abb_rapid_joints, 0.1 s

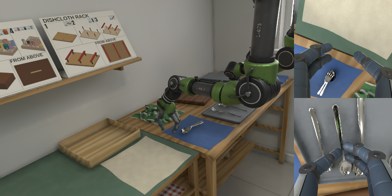R joints 14 0 78 -39 -68 -92, 452 -375 38, 7 3 -100, -1 100 3, 2, tips 0 -9 145, 12 9 147, -12 9 147. L joints -6 -5 94 -20 -54 -147, 495 210 104, 0 0 -100, 94 34 0, 39, tips 0 29 145, 12 -28 147, -12 -28 147. Torso joints 804. Base. Camera -179 923 635, 70 -62 -35, -69 -71 -12
T_ROB_R: MoveAbsJ [14.1,0.2,77.8,-39.3,-68.4,-91.6], vmax, fine, tool0;
T_ROB_R: g_MoveTo 1.5;
T_ROB_R: Set_thumb [0.0,-9.5,145.3];
T_ROB_R: Set_index [11.5,8.8,147.0];
T_ROB_R: Set_middle [-11.5,9.5,146.7];
T_ROB_L: MoveAbsJ [-5.8,-4.8,94.2,-20.4,-53.9,-147.4], vmax, fine, tool0;
T_ROB_L: g_MoveTo 39.5;
T_ROB_L: Set_thumb [0.0,28.6,145.4];
T_ROB_L: Set_index [11.5,-28.0,146.7];
T_ROB_L: Set_middle [-11.5,-28.0,146.7];
Set_torso [804.0];
Set_base [0.0,0.0,0.0];

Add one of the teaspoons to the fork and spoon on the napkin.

T_ROB_R: MoveAbsJ [14.2,-0.2,79.8,-38.9,-69.6,-92.7], vmax, fine, tool0;
T_ROB_R: g_MoveTo 0.0;
T_ROB_R: Set_thumb [0.0,-3.4,143.0];
T_ROB_R: Set_index [11.5,3.9,144.9];
T_ROB_R: Set_middle [-11.5,5.6,145.3];
T_ROB_L: g_MoveTo 39.6;
T_ROB_L: Set_thumb [0.0,28.6,145.3];
T_ROB_L: Set_index [11.5,-27.7,146.2];
T_ROB_L: Set_middle [-11.5,-27.7,146.2];
Set_base [0.0,0.1,0.0];
